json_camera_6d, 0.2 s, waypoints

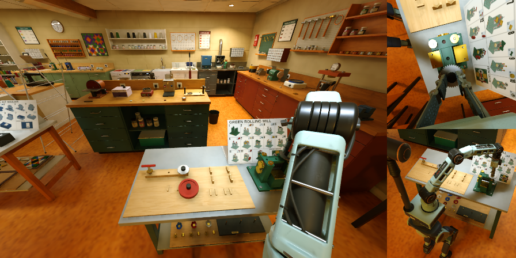R 500 118 678, 0 84 54, -10 -54 84, 27. Base. Camera 677, 0 -84 -54
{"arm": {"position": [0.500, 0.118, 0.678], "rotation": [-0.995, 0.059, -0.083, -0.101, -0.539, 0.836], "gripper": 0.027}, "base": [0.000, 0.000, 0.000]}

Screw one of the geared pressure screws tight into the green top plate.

{"arm": {"position": [0.500, 0.118, 0.677], "rotation": [-0.969, -0.127, 0.210, 0.245, -0.526, 0.814], "gripper": 0.017}, "base": [0.000, 0.000, 0.000]}
